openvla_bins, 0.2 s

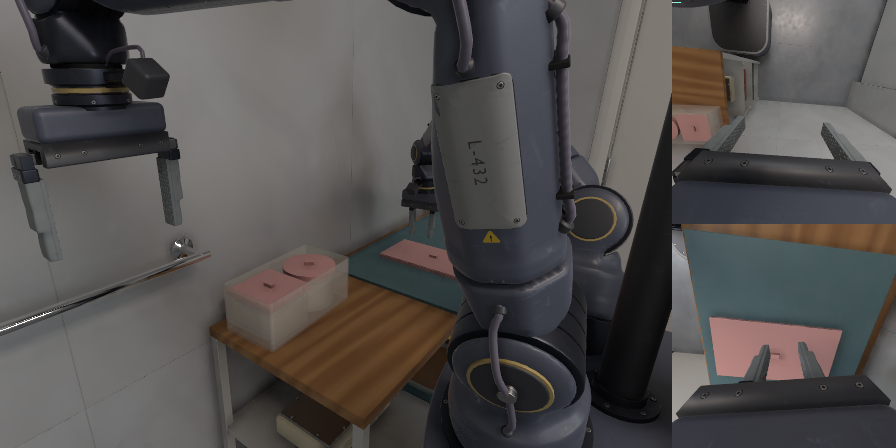R 239 22 1167, 0 94 34, -88 -16 44, 40. L -221 4 420, 0 94 34, -63 26 -73, 110. Base. Camera 534, 0 -94 -34

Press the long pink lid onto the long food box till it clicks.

151 137 151 128 150 136 93 128 128 128 128 128 128 255 128 128 128
